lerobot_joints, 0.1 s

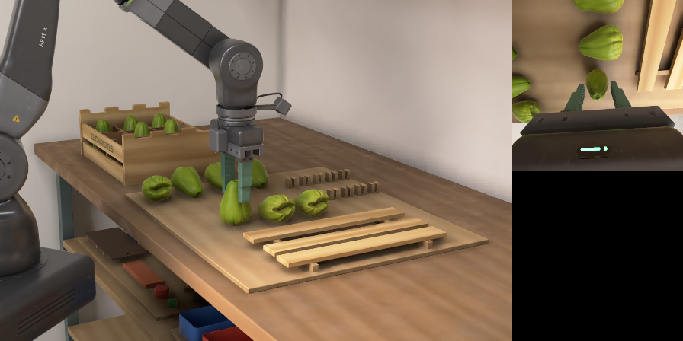R joints 47 26 100 0 53 -11, 287 -342 71, 0 0 -100, -60 -80 0, 48. Torso joints 381. Camera -1004 -939 505, 88 38 -27, 40 -92 1
{"j1.pos": 47.3, "j2.pos": 26.1, "j3.pos": 100.5, "j4.pos": 0.1, "j5.pos": 53.1, "j6.pos": -10.6, "grip.pos": 44, "t1.pos": 381.0}

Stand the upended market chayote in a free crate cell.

{"j1.pos": 47.4, "j2.pos": 26.1, "j3.pos": 100.6, "j4.pos": 0.1, "j5.pos": 53.2, "j6.pos": -9.5, "grip.pos": 40, "t1.pos": 381.0}
